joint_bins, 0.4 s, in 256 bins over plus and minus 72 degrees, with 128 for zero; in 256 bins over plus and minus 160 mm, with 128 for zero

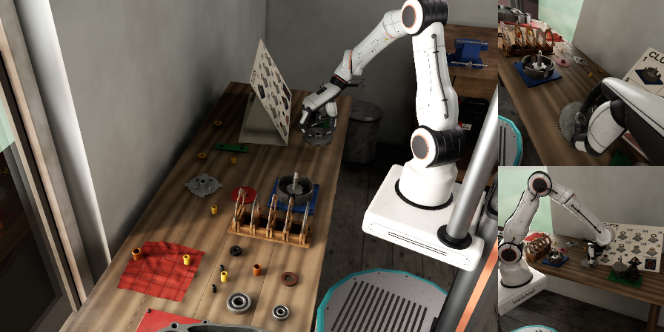R joints 40 24 113 26 72 -129, 482 -166 74, -13 17 -98, 72 69 2, 13, tips 25 42 155, 25 89 157, 9 64 89, -15 61 80, -31 59 73. Torso joints 514. Base. Camera -31 1226 1008, 40 -70 -59, -86 -51 1

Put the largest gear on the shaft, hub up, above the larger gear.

133 126 109 113 149 133 0 128 128 128 128 128 128 128 128 128 128 128 128 128 128 128 128 128 128 128
